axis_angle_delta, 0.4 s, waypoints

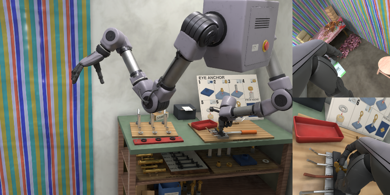R 225 -342 37, 8 4 -100, 43 -90 0, 2, tips 15 34 108, 22 59 110, 5 43 74, -11 40 66, -27 38 59. L 507 353 383, 5 0 -100, -68 -73 -4, 96, tips 15 12 123, 26 -105 124, 5 -106 125, -16 -106 122, -40 -102 103. Base. Camera -596 1169 704, 65 -70 -28, -73 -69 3

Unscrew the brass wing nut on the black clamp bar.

right position: 0.0 0.0 -0.8; rotation: 0.02 0.00 1.00 21.1; gripper: 0.0; thumb: 0.4 2.3 -1.5; index: -0.2 -2.2 -1.7; middle: 0.0 0.0 -0.3; ring: 0.0 0.0 -0.3; little: 0.0 0.0 -0.3
left position: 0.0 0.0 0.0
base: 0.0 0.0 0.0
